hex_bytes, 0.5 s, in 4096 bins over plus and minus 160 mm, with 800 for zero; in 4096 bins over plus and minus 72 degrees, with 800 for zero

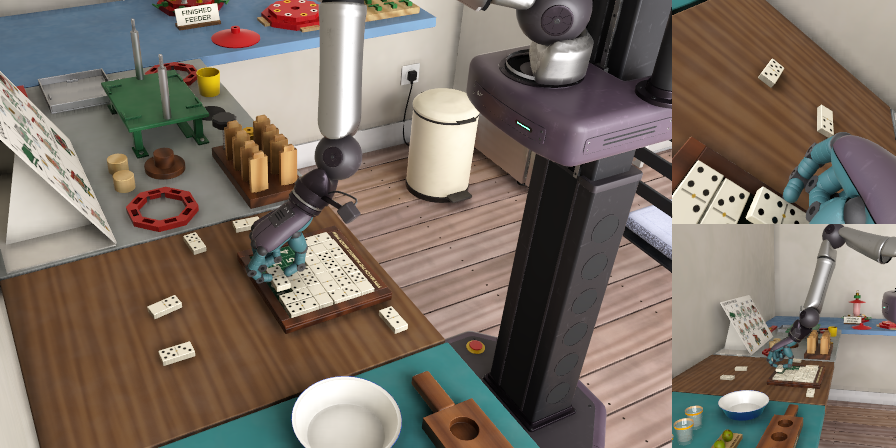R -76 836 998, 0 100 0, -91 -1 -42, 11, tips 17 28 107, 18 64 108, 6 45 62, -10 42 56, -22 41 51. Base. Camera 869, 2 58 81, 100 -3 0

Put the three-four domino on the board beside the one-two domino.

8117E487B80E7FC7F9FFF800800800800800800800800800800800800800800800800800800
